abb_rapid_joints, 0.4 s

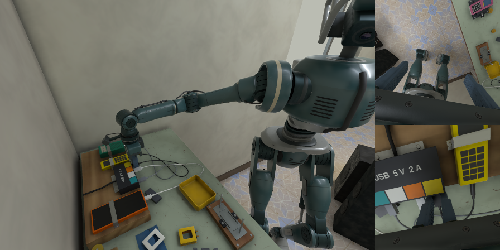R joints -40 60 55 74 65 -93 12, 193 -712 839, 1 -1 -100, -78 -63 0, 15. L joints 129 14 -90 91 -52 98 -100, 353 -5 1187, 0 0 -100, 0 -100 0, 110. Torso joints 372. Base. Camera 686 -413 1343, -85 -13 -51, -16 99 0
T_ROB_R: MoveAbsJ [-40.0,60.5,55.3,74.1,65.3,-93.4,12.1], vmax, fine, tool0;
T_ROB_R: g_MoveTo 14.7;
T_ROB_L: MoveAbsJ [129.0,13.9,-89.7,91.2,-51.6,98.2,-99.7], vmax, fine, tool0;
T_ROB_L: g_MoveTo 110.0;
Set_torso [372.2];
Set_base [0.0,0.0,0.0];

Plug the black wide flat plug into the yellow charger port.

T_ROB_R: MoveAbsJ [-39.9,60.5,55.2,73.9,65.6,-93.7,12.0], vmax, fine, tool0;
T_ROB_R: g_MoveTo 29.7;
Set_base [-0.2,0.4,0.0];
